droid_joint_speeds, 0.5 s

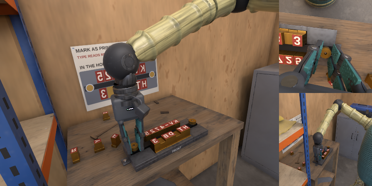R joints 110 13 71 116 -77 -69 -75, 534 147 57, -1 1 -100, 13 99 1, 22. Torso joints 597. Base. Camera 210 240 316, 88 -36 -32, -41 -91 -11

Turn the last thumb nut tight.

[0.15, -0.07, -0.13, 0.00, 0.11, 0.14, 1.94, 1.00, -0.003, 0.000, 0.000, 0.000]
